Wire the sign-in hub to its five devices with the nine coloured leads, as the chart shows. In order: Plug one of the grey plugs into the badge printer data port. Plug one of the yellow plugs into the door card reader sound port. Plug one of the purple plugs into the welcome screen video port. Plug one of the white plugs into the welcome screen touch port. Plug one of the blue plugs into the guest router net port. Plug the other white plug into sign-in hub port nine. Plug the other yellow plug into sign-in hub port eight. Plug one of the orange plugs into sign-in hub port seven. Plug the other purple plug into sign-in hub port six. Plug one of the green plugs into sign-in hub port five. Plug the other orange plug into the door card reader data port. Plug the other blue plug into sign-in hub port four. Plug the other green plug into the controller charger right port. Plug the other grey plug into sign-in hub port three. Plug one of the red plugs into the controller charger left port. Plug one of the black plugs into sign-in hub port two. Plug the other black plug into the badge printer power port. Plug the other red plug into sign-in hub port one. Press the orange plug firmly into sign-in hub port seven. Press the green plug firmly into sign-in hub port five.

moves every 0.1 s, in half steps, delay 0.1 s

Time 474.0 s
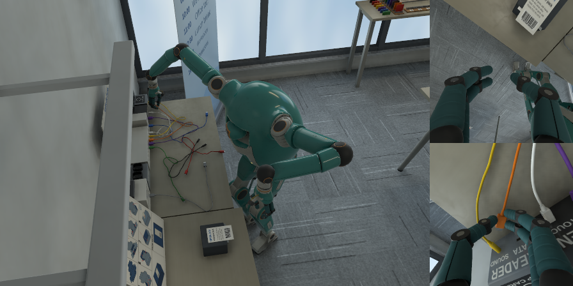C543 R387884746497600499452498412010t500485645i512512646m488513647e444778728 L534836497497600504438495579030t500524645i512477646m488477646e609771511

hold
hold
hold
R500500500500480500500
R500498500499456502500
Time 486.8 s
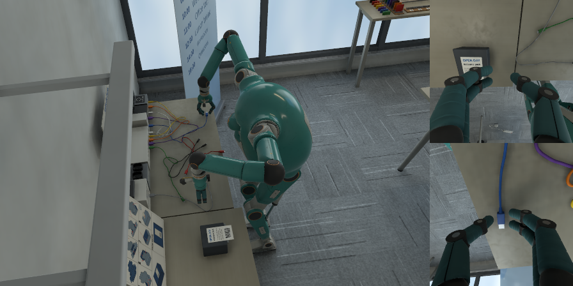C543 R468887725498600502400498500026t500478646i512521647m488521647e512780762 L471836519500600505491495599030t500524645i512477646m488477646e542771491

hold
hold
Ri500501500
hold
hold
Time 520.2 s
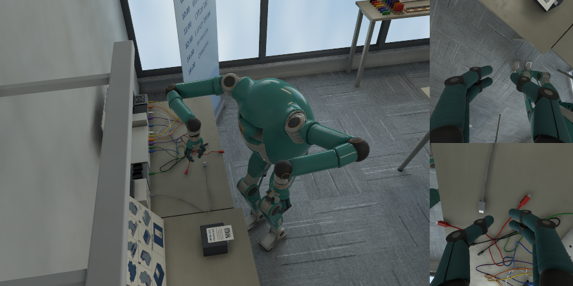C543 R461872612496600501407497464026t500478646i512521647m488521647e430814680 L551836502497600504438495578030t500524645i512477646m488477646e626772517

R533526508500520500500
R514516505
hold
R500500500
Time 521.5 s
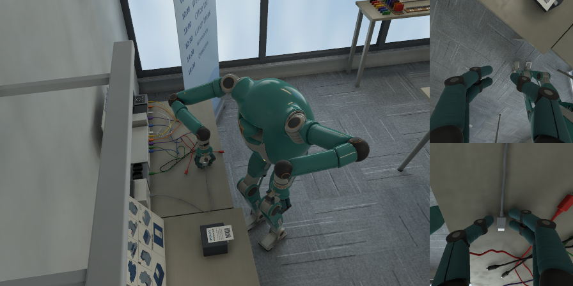C543 R470889614498600502402498479025t500478645i512520647m488521647e433826678 L551836502497600504438495578030t500524645i512477646m488477646e626771517

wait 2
Rt500499500
hold
Rt500498501
hold
Ri500501500
hold
R500504500t500503501i500496500m500496500
Rt500504500m500495500
Rt500505500m500495500
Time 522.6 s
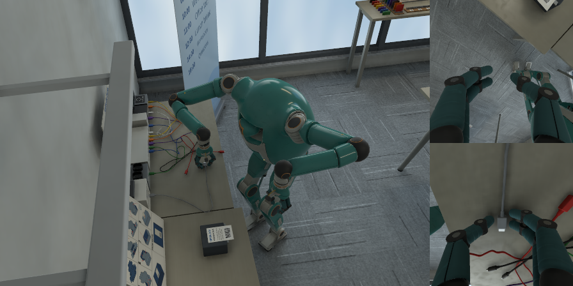C543 R470889614498600502402498479024t500479645i512521646m488520647e434826678 L551836502497600504438495578030t500524645i512477646m488477646e626771517

Rt500505500i500495500m500495500
Rt500505500i500495500m500495500
Rt500505500m500495500
Rt500501500i500495500m500499500
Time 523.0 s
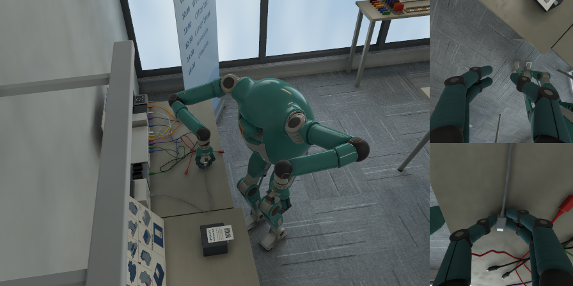C543 R470889614498600502402498479014t500484646i512515646m488515647e434826678 L551836502497600504438495578030t500524645i512477646m488477646e626771517

Ri500495500
Rt500501500i500499500m500498499
Rt500505498i500499499m500495498
Rt500510496i500497498m500493497
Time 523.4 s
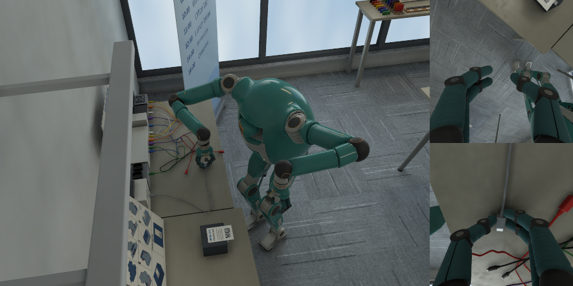C543 R470889614498600502402498479012t500483646i512512647m488514647e433826678 L551836502497600504438495578030t500524645i512477646m488477646e626771517

Rt500512496i500494498m500491497
hold
Rt500510497i500494498
hold
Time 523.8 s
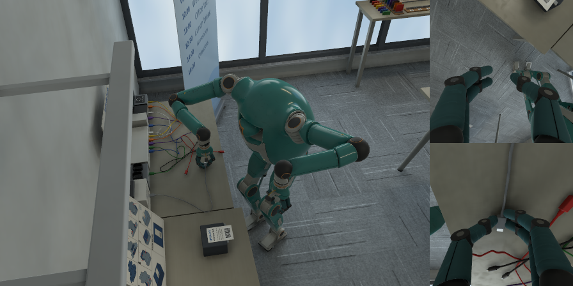C543 R470889614498600502402498479010t500486645i512512646m488513647e434826678 L551836502497600504438495578030t500524645i512477646m488477646e626771517

hold
R497502501
R498488499
R498472499
R499464494
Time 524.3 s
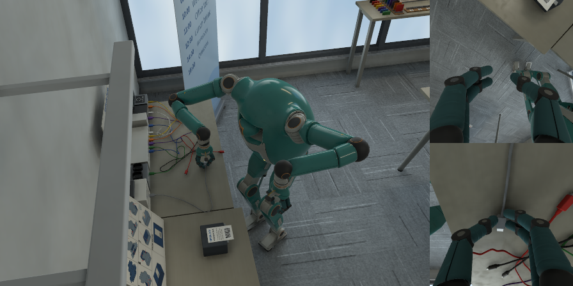C543 R470888614498600502402498479010t500486645i512512646m488514647e433826678 L551836502497600504438495578030t500524645i512477646m488477646e626772517

R502466494
R501478496
hold
hold
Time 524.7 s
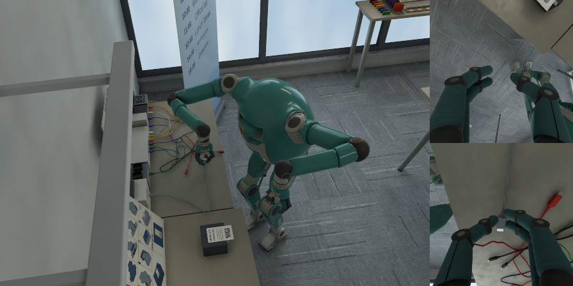C543 R470882613498600502402498479010t500486645i512512646m488514647e432823676 L551836502497600504438495578030t500524645i512477646m488477646e626771517

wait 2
R485484497508490503500
R469466493515482506500
R457454492521476508500e490454462
R449450493524470507500e489438460
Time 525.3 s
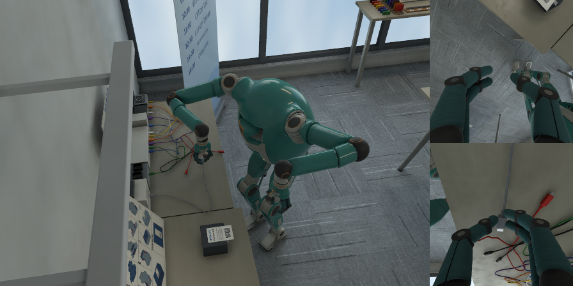C543 R467878613495600507404497472010t500486645i512512646m488514647e431820673 L551836502497600504438495578030t500524645i512477646m488477646e626771517

R442452496521468508500e489424470
R437458500518466510500e491422484
R433466502512464508500e496440502
R429474507511462505500
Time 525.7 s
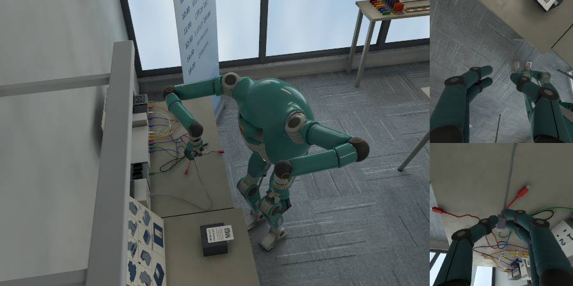C543 R454868612485597520414497450010t500486645i512512646m488514647e429805667 L551836502497600504438495578030t500524645i512477646m488477646e626771517

R428484513508460506500
R427492517505458503500
R427502527500454500500
R432510535495450494500
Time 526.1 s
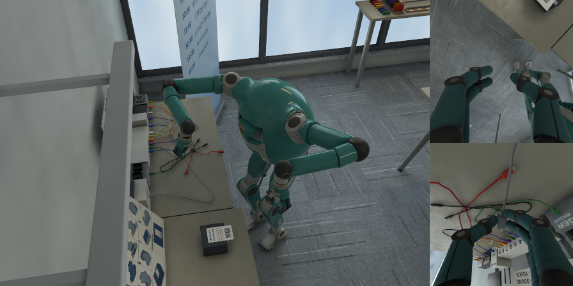C543 R438864615474595520433497426010t500486645i512512646m488514647e429798674 L551836502497600504438495578030t500524645i512477646m488477646e626771517

R437518539492448490500
R438524540492446487500
R438530540494444484500
R438532537497446483500
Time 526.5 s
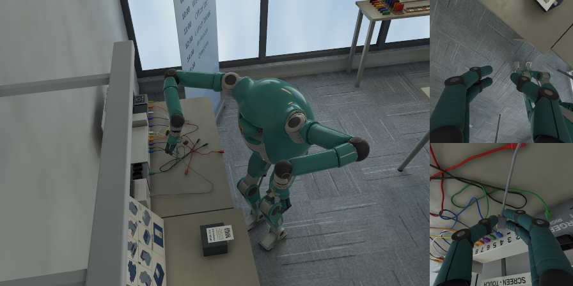C543 R423868623475597505466496406010t500486645i512512646m488514647e431795693 L551836502497600504438495578030t500524645i512477646m488477646e626771517

R438536533500448483500
R440540527504450483500
R441542518505456486500
R444538510505466489500
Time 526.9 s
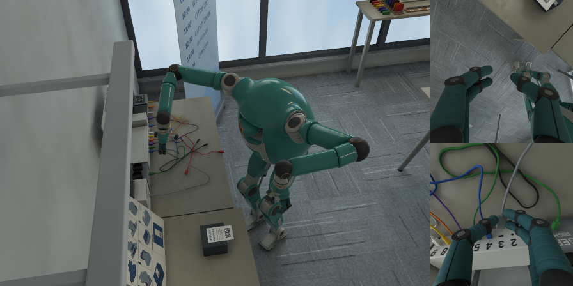C543 R410875630486599497504498400009t500486645i512512646m488514647e434795701 L551836502497600504438495578030t500524645i512477646m488477646e626771517

R458528505503482495500
R471518499501494498500
R484510499500498500500
hold
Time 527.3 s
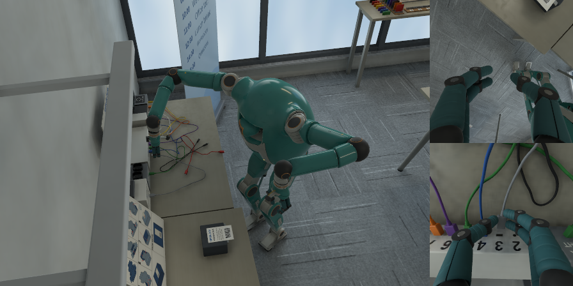C543 R400882631491600498519500402009t500486645i512511646m488514647e433799698 L551836502497600504438495578030t500524645i512477646m488477646e626771517

hold
hold
hold
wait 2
R495494504491498489500t500513494i500491496m500487495
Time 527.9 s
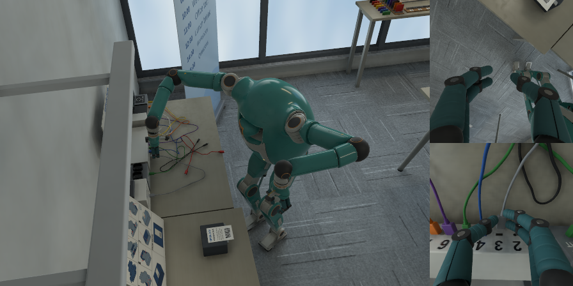C543 R399882631491600498520500402009t500486645i512511646m488514647e433800698 L551836502497600504438495578030t500524645i512477646m488477646e626771517

R489490505483494479500t500514494i500490496m500486495
R486494503487496484500
R491504499
R494506498
